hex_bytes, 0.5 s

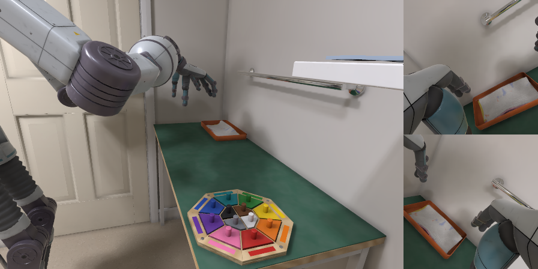R -9 162 1014, 20 97 13, 82 -24 52, 119, tips 21 -14 152, 30 129 154, 5 130 155. L -78 162 1232, 22 97 8, -91 24 -35, 119, tips 21 14 152, 30 -127 154, 5 -130 155. Base. Camera 1128, 1 31 95, 100 -3 0

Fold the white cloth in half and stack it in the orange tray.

7A97526D68698108000008008008008008008008008008008258776DD7A5807815000800800800800800800800800800800800800
